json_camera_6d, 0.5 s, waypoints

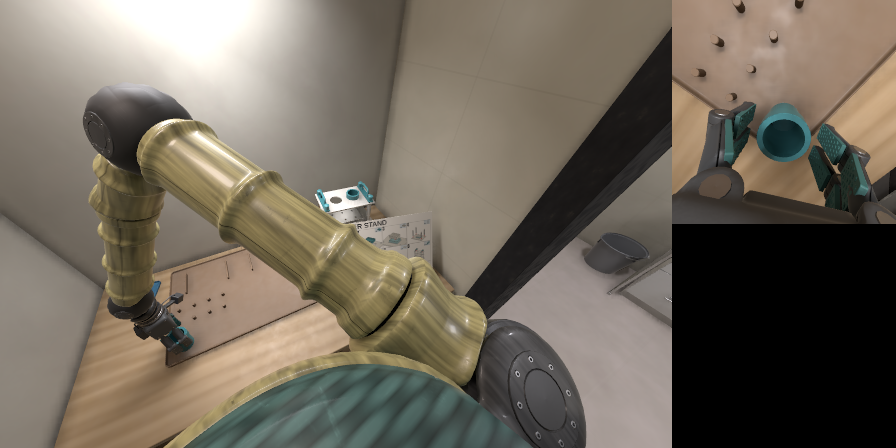R -511 359 718, 0 73 68, 75 45 -48, 78. Base. Head -36 43. Camera 828, 0 -73 -68
{"arm": {"position": [-0.511, 0.359, 0.718], "rotation": [0.661, -0.514, 0.547, 0.751, 0.451, -0.483], "gripper": 0.078}, "base": [0.000, 0.000, 0.000], "head": [-0.622, 0.754]}

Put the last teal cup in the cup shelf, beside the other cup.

{"arm": {"position": [-0.511, 0.359, 0.719], "rotation": [0.661, -0.514, 0.547, 0.751, 0.451, -0.482], "gripper": 0.050}, "base": [0.000, 0.000, 0.000], "head": [-0.620, 0.753]}
